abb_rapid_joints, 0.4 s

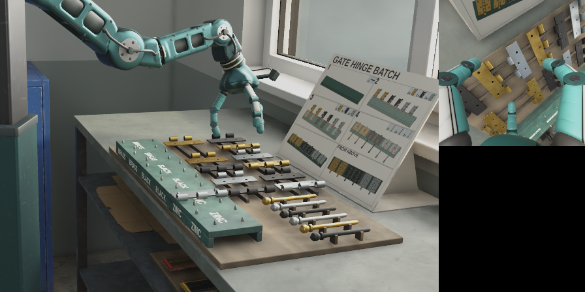R joints 51 45 59 -9 -71 156, 380 -494 84, -37 -18 -91, -79 58 21, 121, tips 0 -69 152, 59 34 152, -60 35 153. Torso joints 725. Base. Camera -1248 -491 476, 96 3 -26, 5 -100 5
MoveAbsJ [51.2,44.7,58.8,-9.0,-70.8,155.8], vmax, fine, tool0;
g_MoveTo 120.9;
Set_thumb [0.0,-68.7,152.2];
Set_index [59.3,34.2,152.4];
Set_middle [-59.8,34.5,152.6];
Set_torso [724.8];
Set_base [0.0,0.0,0.0];

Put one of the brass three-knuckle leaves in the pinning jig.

MoveAbsJ [49.7,45.4,50.6,-13.4,-64.5,158.2], vmax, fine, tool0;
Set_thumb [0.0,-69.3,152.2];
Set_index [58.7,34.1,152.2];
Set_middle [-59.7,34.2,152.7];
